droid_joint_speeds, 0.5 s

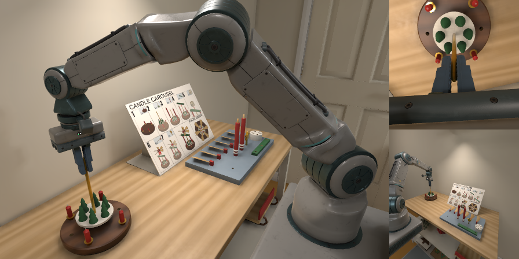R joints -44 40 -28 77 19 67 26, 595 267 205, 1 0 -100, 20 98 0, 7. Torso joints 545. Base. Camera 58 556 544, 51 -76 -40, -83 -56 -1

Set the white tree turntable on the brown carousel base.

[0.01, 0.02, 0.02, 0.05, 0.01, -0.07, -0.01, 1.00, 0.000, 0.000, 0.000, 0.000]
